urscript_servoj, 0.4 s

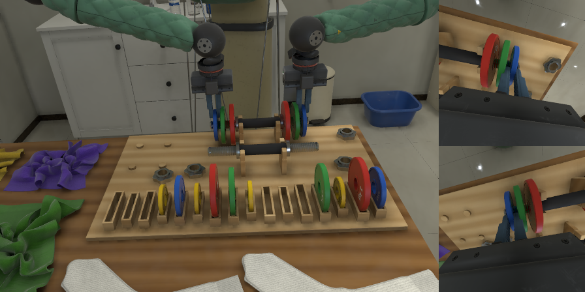R joints 75 17 -107 107 -111 74 -102, 583 113 116, 0 0 -100, -28 96 0, 10. L joints 14 63 -41 127 54 -88 66, 512 351 116, 0 0 -100, -28 96 0, 10. Torso joints 856. Camera 1484 443 613, -79 -29 -54, -30 95 -7
servoj([1.3072, 0.3010, -1.8696, 1.8604, -1.9415, 1.2907, -1.7753]) # right
rq_move(232) # right
servoj([0.2431, 1.0914, -0.7086, 2.2085, 0.9378, -1.5340, 1.1592]) # left
rq_move(232) # left
set_torso([0.856])

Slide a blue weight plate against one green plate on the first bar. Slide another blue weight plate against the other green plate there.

servoj([1.3050, 0.2817, -1.8675, 1.8508, -1.9390, 1.2966, -1.7669]) # right
rq_move(197) # right
servoj([0.2545, 1.0690, -0.7158, 2.2087, 0.9259, -1.5499, 1.1688]) # left
rq_move(197) # left
